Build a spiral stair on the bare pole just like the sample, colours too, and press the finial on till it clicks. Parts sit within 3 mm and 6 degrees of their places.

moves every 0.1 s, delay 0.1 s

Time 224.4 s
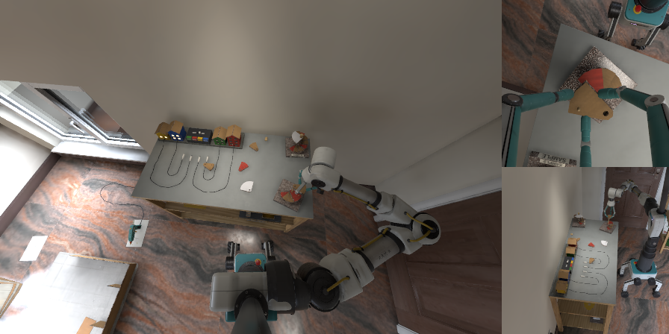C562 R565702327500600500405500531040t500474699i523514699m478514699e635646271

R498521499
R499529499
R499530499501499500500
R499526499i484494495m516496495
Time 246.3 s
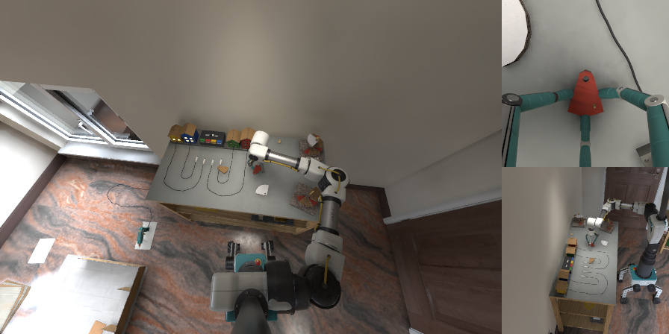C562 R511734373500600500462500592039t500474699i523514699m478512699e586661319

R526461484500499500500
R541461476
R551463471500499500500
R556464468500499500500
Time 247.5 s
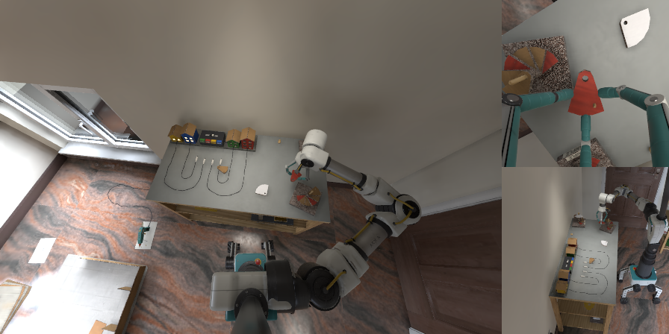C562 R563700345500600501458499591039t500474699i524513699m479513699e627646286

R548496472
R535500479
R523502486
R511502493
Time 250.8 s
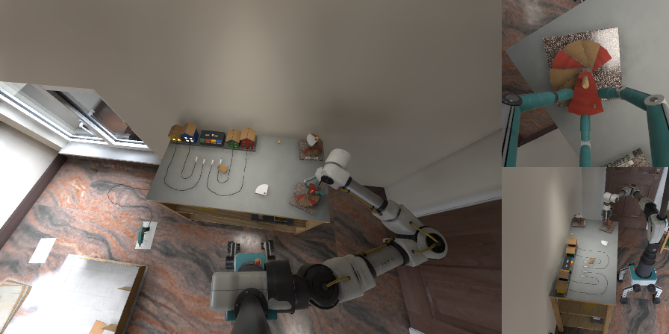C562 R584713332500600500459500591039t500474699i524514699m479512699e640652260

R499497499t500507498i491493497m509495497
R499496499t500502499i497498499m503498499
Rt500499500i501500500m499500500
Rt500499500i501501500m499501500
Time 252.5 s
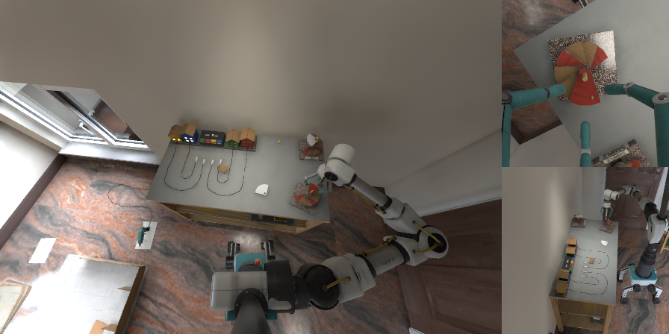C562 R584703333500600500459500591071t500458699i536521699m464521699e639650262

R444491514500513500500
R433498517500515500500
R427504517500517500500
R425508517500519500500
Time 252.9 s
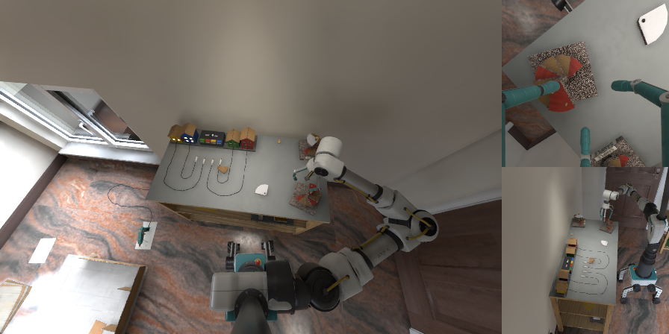C562 R567698337500600500472500596088t500450699i544525699m456525699e633646276

R425511517500519500500e459497554
R425513517500519500500e456498551
R426514518501518500500e452499548
R426515517501518500500e449502545
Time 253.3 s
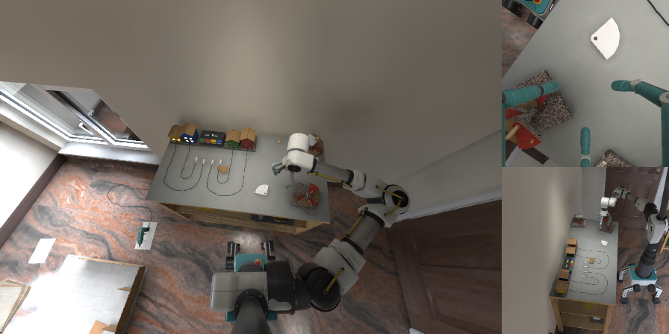C562 R542702343501600499494501600088t500450699i544525699m456525699e618644296

R427515517501518500500
R427515517500518500500
R426515518500518500500
R426515517501518500500
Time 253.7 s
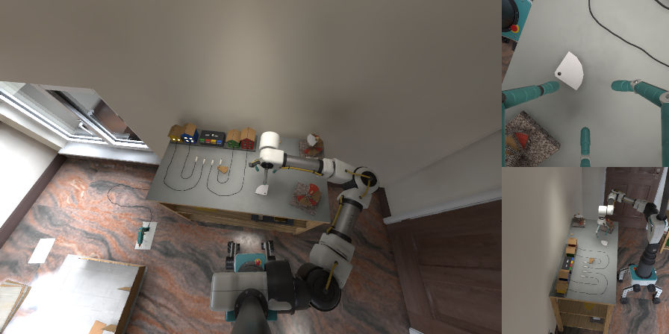C562 R516708349501600499517501599088t500450699i544525699m456525699e598645313

R427515517501518500500e436505526
R427515517501518500500e434504521
R427514517501518500500
R427515517501518500500
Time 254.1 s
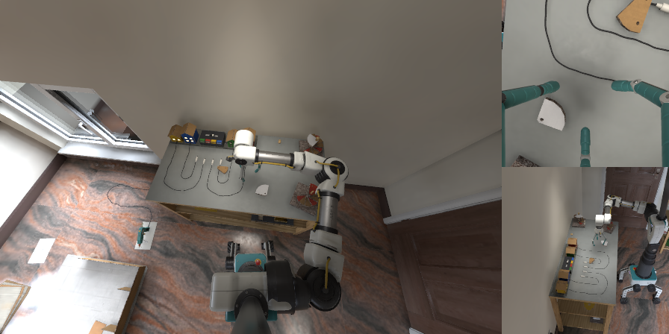C562 R491713356502600498538501592088t500450699i544525699m456525699e574646323

R427515517502518500500
R429515517502518501500
R435514515502516501500e431507499
R445512512502514501500
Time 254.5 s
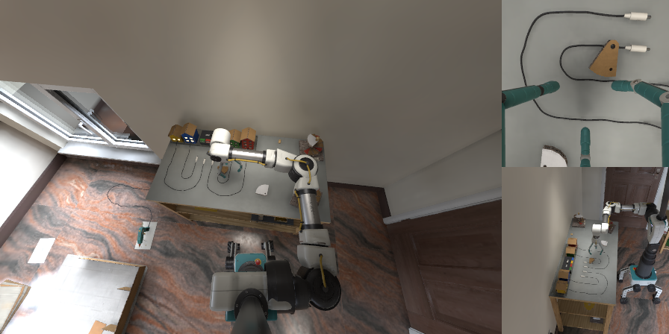C562 R466719362502600498558501582088t500450699i544525699m456525699e548649327

R462513508501509500500
R478513505501505500500
R490510502
R497504500501501501500
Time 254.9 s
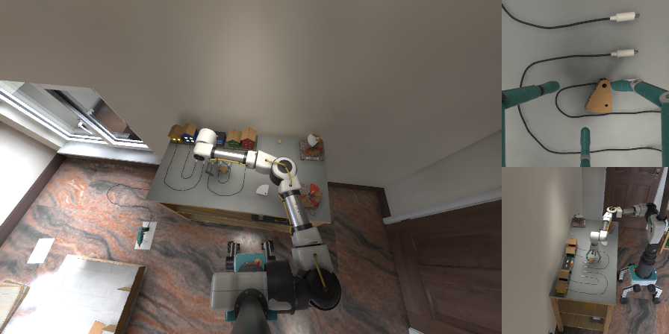C562 R451724366502600498568500573088t500450699i544525699m456525699e532651325

R499500499
hold
hold
R500505499
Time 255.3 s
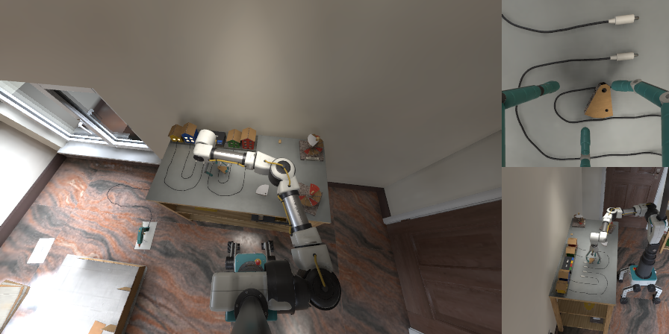C562 R450725367501600499569500573088t500450699i544525699m456525699e531652325

R500512499
R500518499
R499519499
R499516498
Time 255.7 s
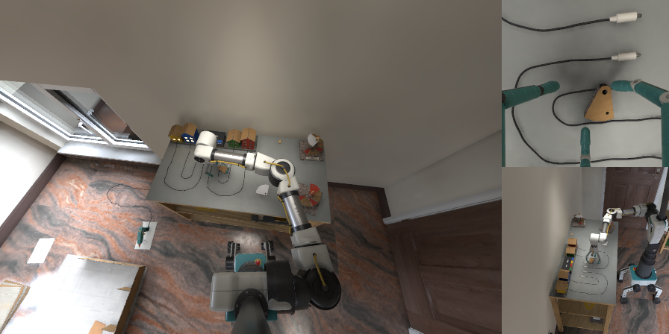C562 R450729367501600499569500573088t500450699i544525699m456525699e531654325

R499511498501500500500t500503500i497499500m503499500
R500506499t500505500i496497500m504497500
R500503499t500505500i496497500m504497500
Rt500504500i496497500m504497500
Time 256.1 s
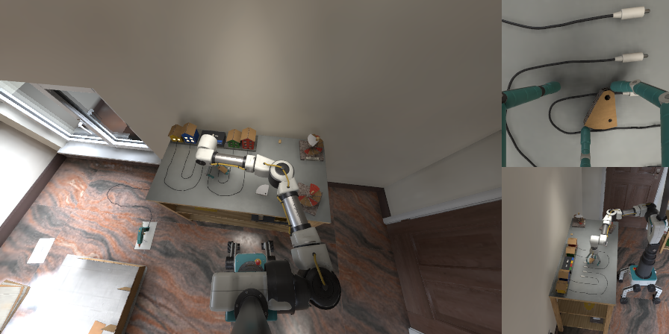C562 R450734366501600499569500573083t500453699i541524699m459524699e531657325

R499500499t500504500i494497500m506497500
Rt500508500i489494499m511494499
Rt500510499i485493498m514493498
Rt500497501i498501500m502501501
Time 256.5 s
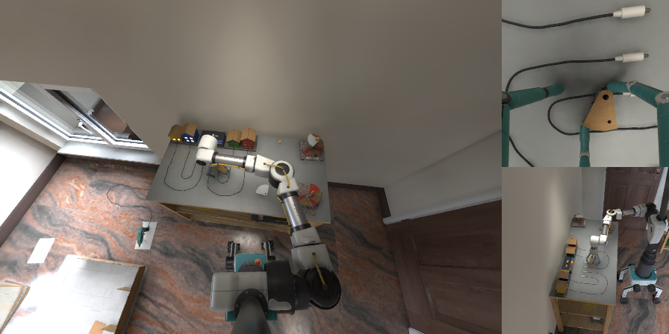C562 R450734367501600499569500573072t500460699i539520700m461520699e531657325

Rt500493501i499504500m501504501
hold
Ri498502500m503502500
R500500498i497501500
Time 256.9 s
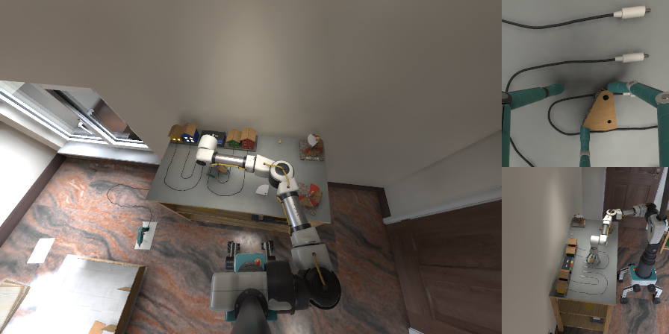C562 R450734367501600499569500573076t500457700i539522700m461522700e531657325

Rm504500499
hold
Ri496499500
Ri495499500
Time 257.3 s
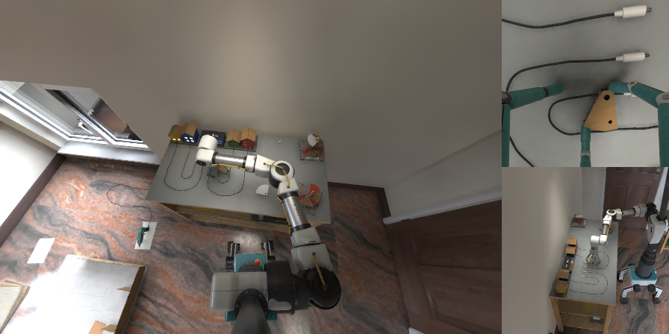C562 R450735366501600499569500573076t500457700i539523700m462523699e532657325

Rm504499500
R500494499500499500500
R501485499500497500500i494498499
R505478499500489500500m505499500e505486501
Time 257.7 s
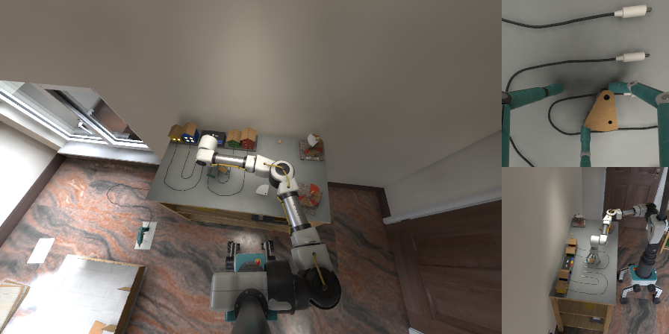C562 R450734366501600499568500573076t500457700i539523700m461523700e532657325

R511476499500477500500i494498499
R518478499500466500500m506498499
R524482500500460500500
R528486502500458500500i494499499
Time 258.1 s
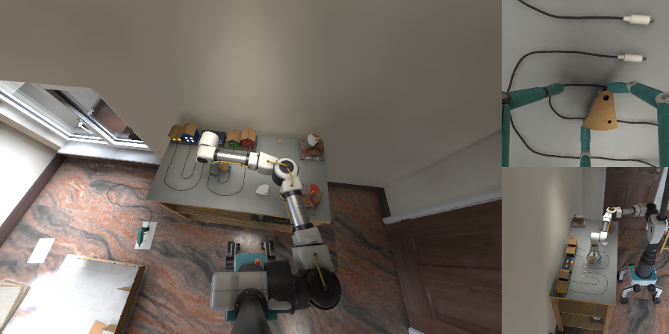C562 R454727367501600500550500587075t500457700i538522699m461523700e536653326

R531490503500457500500m506499499e529495503
R534494505499456499500m507499500e529496502
R536496507499456499500e532498500
R537498508500456499500i493499500e531500500
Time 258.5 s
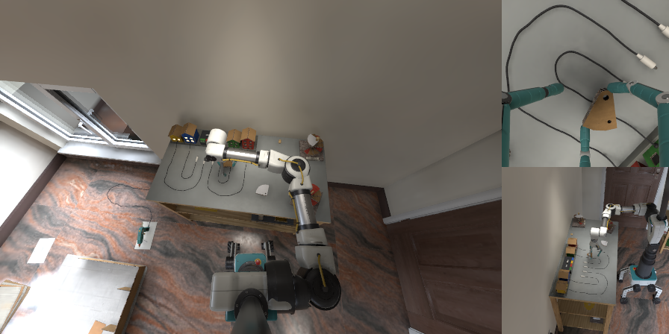C562 R464723368501600501500499600075t500457700i538522699m461522699e547651327

R538499509500457500500e532501499
R538499510499457499500m508498499
R537499512498457498500
R535498513496457496500
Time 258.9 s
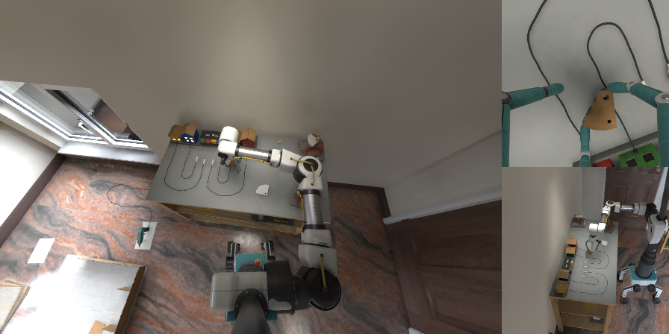C562 R478723371501600501449500586075t500457700i538522700m461522700e558651326

R532497514494458492500i492498499m508499499
R529496515492459487500
R527496514492461483500e472490502
R525496513493462479500m509499499e466490502
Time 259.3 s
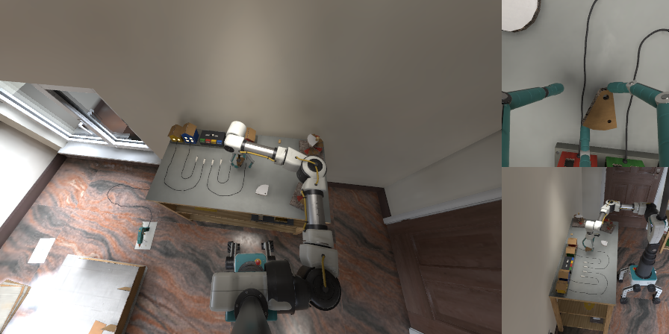C562 R490722376509600497413510549075t500457700i538522700m462522700e559650326

R524496512495463477500i491499499e467489501
R523497510497464475500e471483499
R523496510500464474500e479481498
R522497508503465474500e486477497
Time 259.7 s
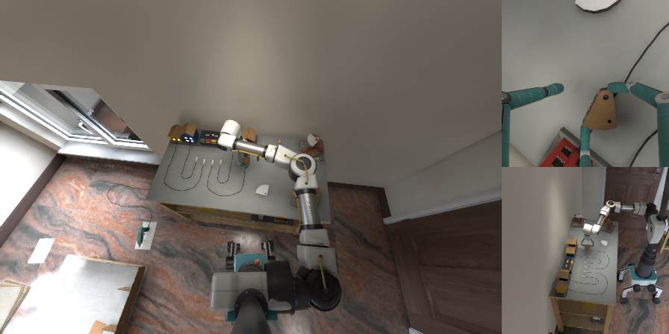C562 R501721381536593499407536505075t500457700i538522700m462522700e549645326

R522498506506466473500e491478497
R522499504509467473500i490499499e498479497
R523500502511467474500e505484498
R524501500514468475500m510498498e511487498
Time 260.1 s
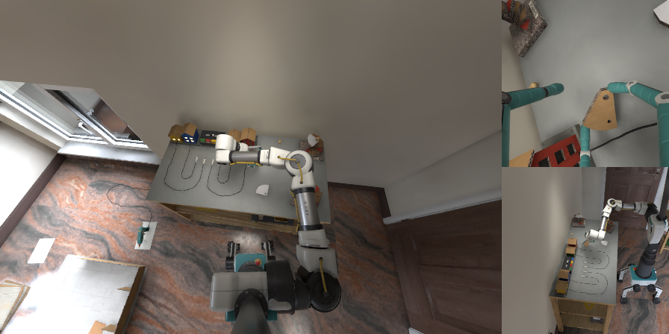C562 R511720385559577525429564473075t500457700i538522700m462522700e546637325

R526502499516468476500i490498499e517494499
R525504497519469478500e519501500
R523505497520471480500
R518507496518475484500m510499499
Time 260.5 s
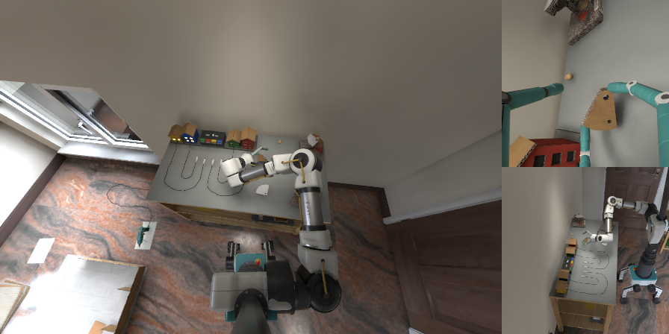C562 R521719389561550561464587466074t500457700i538522700m462521699e552633325

R511508496515481488500
R504508495510487493500i489498499
R499508495
R497506493
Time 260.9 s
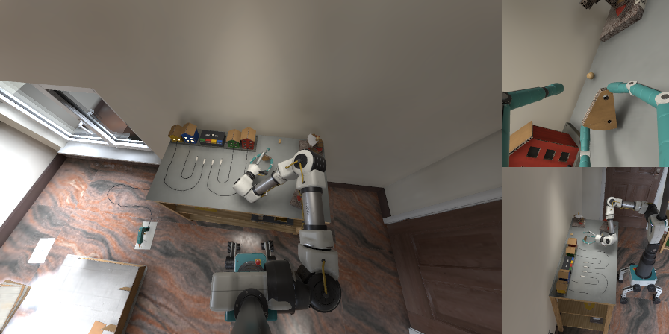C562 R524721389549527583487596477074t500457700i538522700m462522699e553636325

R495505492501500500500m510499500
R493503489
R492501487
R491500485i489498499m511499499
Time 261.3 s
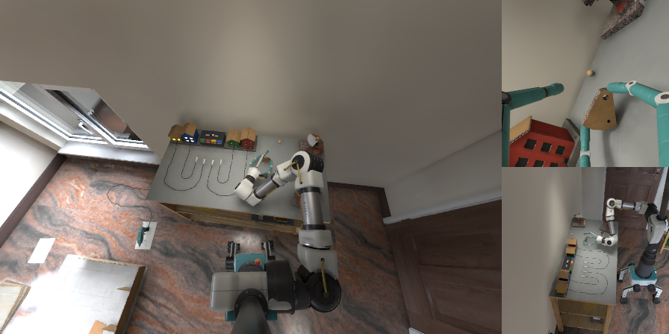C562 R523723387547525585488597479074t500457700i538521700m462521700e552638326

R491500484
R492500485495500502500
R494500489485500508500i488499499
R498500495474501514500
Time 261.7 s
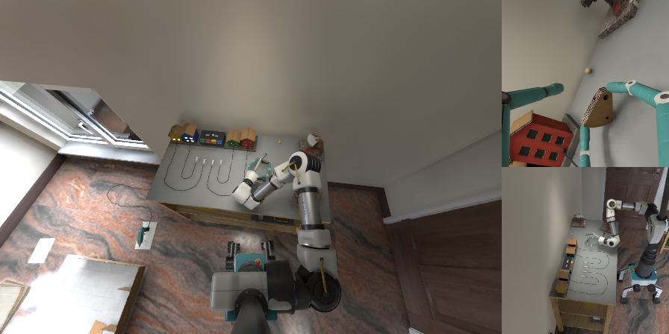C562 R520723382547526584487597477074t500457700i538521700m462521700e550639326

R500501499465501519500i488500498e566481489
R501503502459500522500
R502506505457499525500
R503508507457499525500m512499498
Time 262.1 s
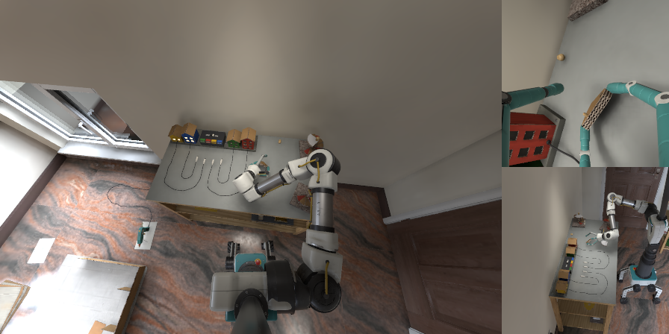C562 R520727379539564567469577444074t500457700i537522699m462521700e569632323

R503510508459500524500
R502511507464500521500m512500498
R501510506470500518500
R500507502478500513500i490499499m510499499
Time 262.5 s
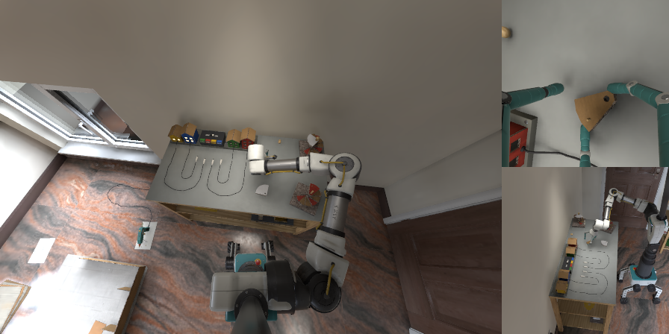C562 R519733380516595526453530417073t500457700i537522699m463522699e584633318

Ri507500501m493500501
Ri510501502m490500502
R499499499m492501501
R499499499500500500500
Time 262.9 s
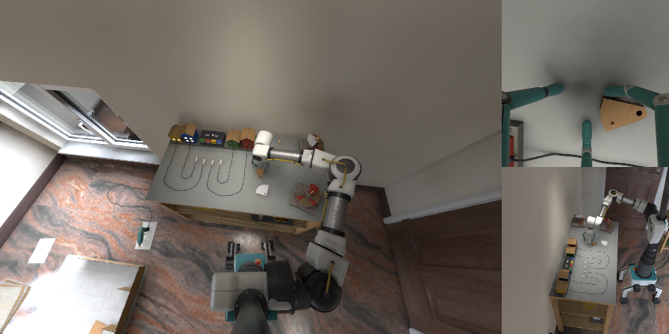C562 R519735379504600507451508413069t500457700i534521699m466521699e585637318

Ri502500500
Rm499500500
R499494499i501500500
R499484499
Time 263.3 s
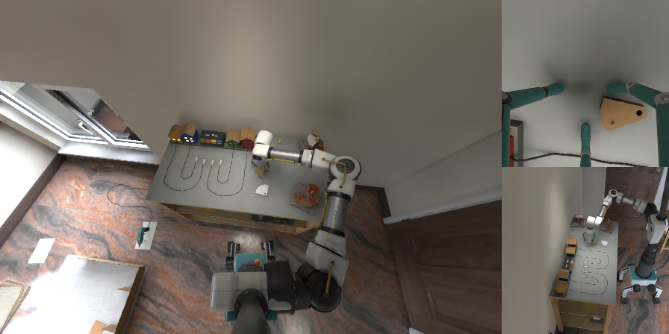C562 R519735379504600507451508413073t500457700i537522700m463522700e585637318

R498478496500495500500t500505500i496497500m504497500
R497477491499487500500
R495484484497477500500t500505500i495497500m504497500
R492490480496468501500m502499500e506498497
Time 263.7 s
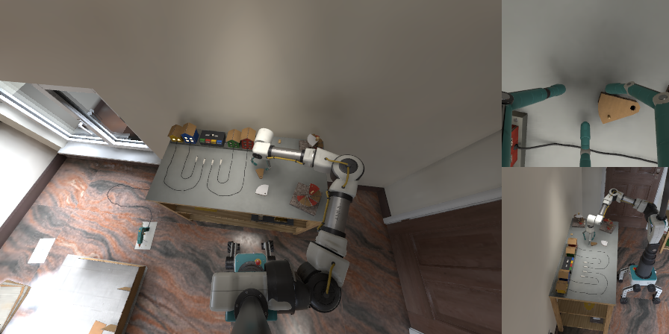C562 R518729378503600507456508410066t500461700i535519700m466520700e586634317

R491495478495465501500t500507499i492496499m508496499e505501498
R492497479496468501500t500502500i498499500m502499500e505501498
R493498482496474500500e503502499
R495498487497481500500
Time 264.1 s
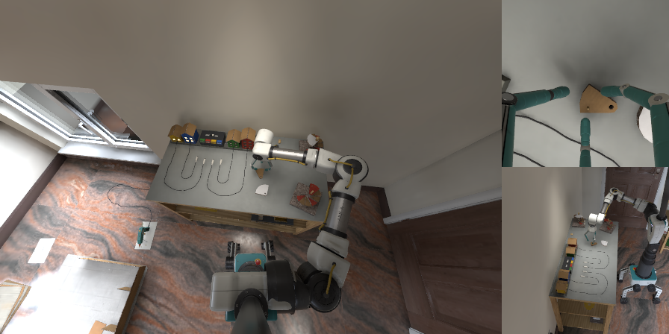C562 R516727371500600503493503400053t500467699i528516699m472516699e588634316

R496498492498488500500i501501500
hold
R499499498
hold
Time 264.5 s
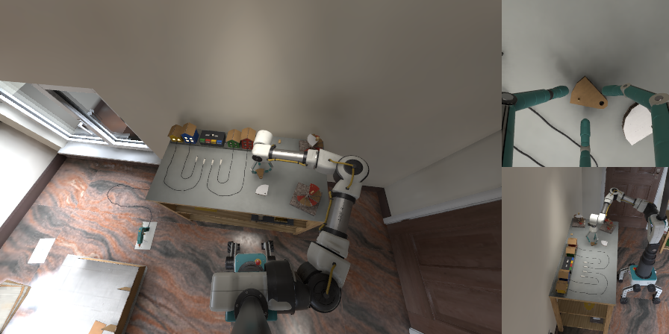C562 R514727367500600500512500401057t500465700i530518700m470517700e588634316

hold
R499505499
R499512499
R499518499
R499518500t500503500i497498500m503499500
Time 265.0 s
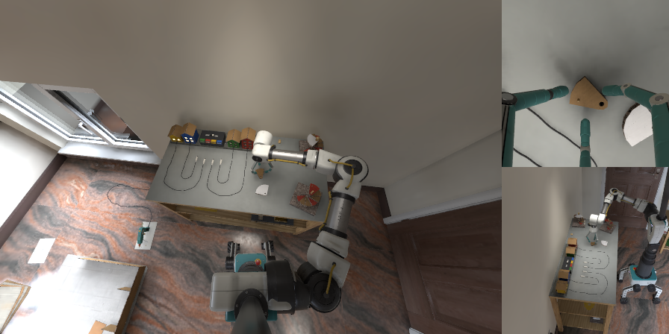C562 R514729367500600500512500401057t500465700i530518700m470517700e588635317

R499515500t500509500i492496500m507496500
R499511499t500502499i497498499m503498499
R499507499t500507499i491495498m509495498
R499503499t500504500i497498500m503498500
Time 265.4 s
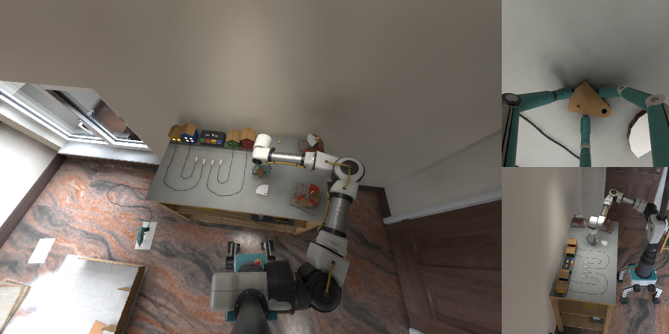C562 R514735368500600500512500401045t500471699i525515699m475515699e588638317

Ri501501501m499501501
Rt500501499i496498499m504498499
Rt500505498i490494497m510494497
Rt500508497i485491495m515491495
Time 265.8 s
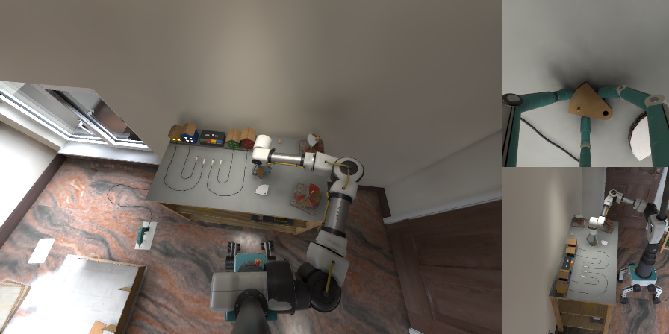C562 R514736368500600500512500401043t500473699i524514699m476514699e588639317

Rm514493496
R499497499i486493496
R500488499e502494498
R502476498i486494497e504487496
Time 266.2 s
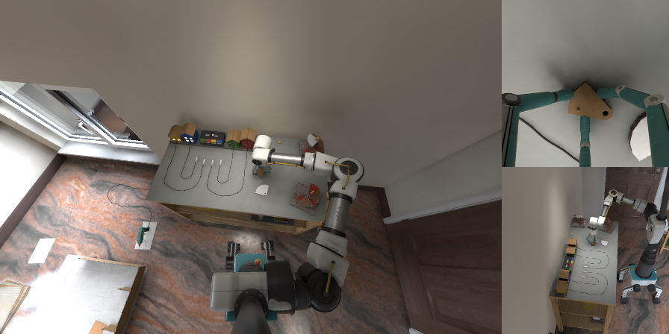C562 R514735367500600500512500401040t500474698i523513699m477513699e588639317

R513464492e516482489
R527457485500501500500e529480481
R543455478500502500500e543479471
R553455473500502500500e550482464
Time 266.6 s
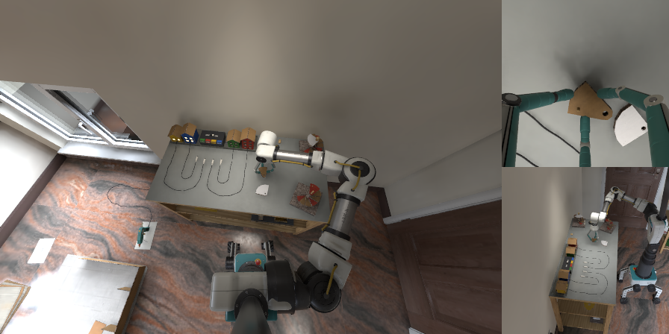C562 R520723365500600500511501401040t500474698i523513699m477513699e593633314

R557457471500502500500e551485459
R559458470499503499500t500507499i486494496m514495497e550490456
R559460470499503499500e548493453
R560464469499503499500e546499451
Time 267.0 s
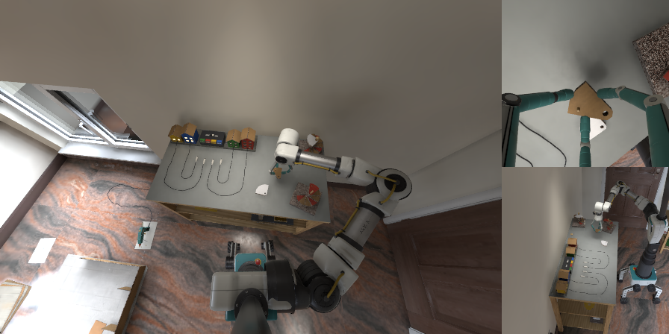C562 R540709355500600501508501400040t500474698i523513699m477513699e610627300

R563469469499503500500e544503448
R564477467e543510445
R560487469499502499500e536515450
R552495473499502499500e530518455
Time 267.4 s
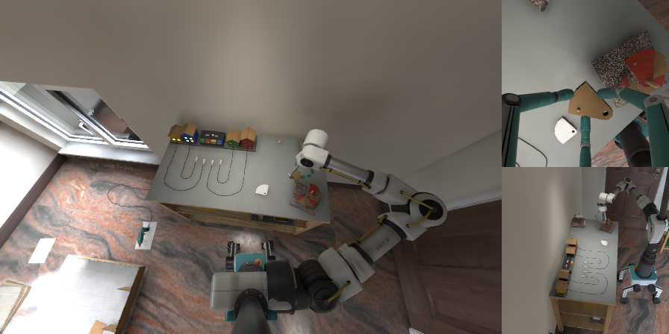C562 R563699344499600501505501400040t500474698i523513699m477514699e626628281

R538500479
R525502486
R512501492
hold
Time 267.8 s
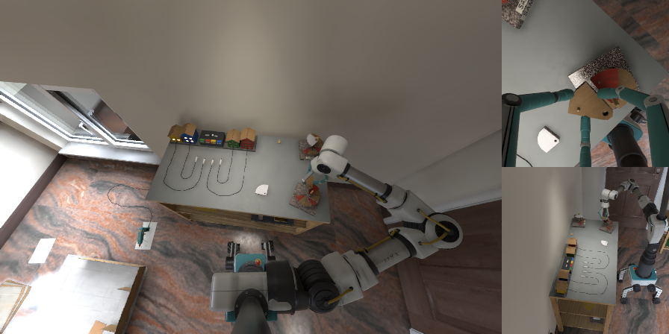C562 R576699337499600500503500400040t500474698i523513699m477514699e635633268

R500499499
Ri485495496m515495496
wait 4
R499498500
hold
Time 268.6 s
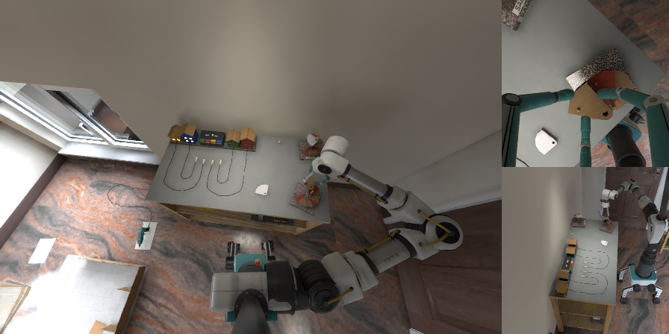C562 R577699337500600500503500400040t500474698i522514699m477514699e635633267

hold
hold
R502499494500501500500
R505500489
R506500487500502500500
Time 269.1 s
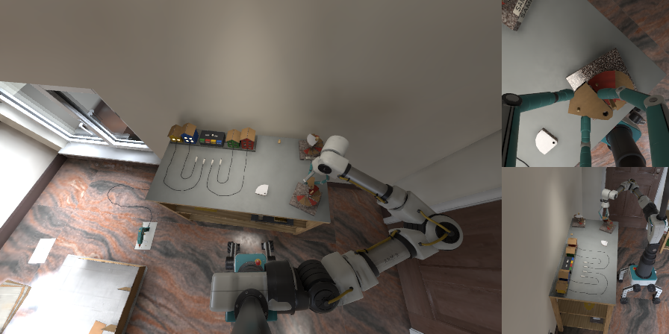C562 R577699337500600500503500400040t500474698i522514699m477514699e635633267

R506499488
R503500493
R501501496
R499503498
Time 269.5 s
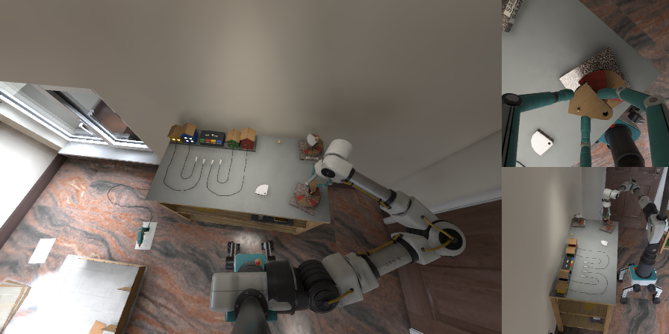C562 R579699333500600500501500400040t500474698i522514699m477514699e637635263

R499504499t500505499i485494495m516495496
R499504499
R499504499
hold
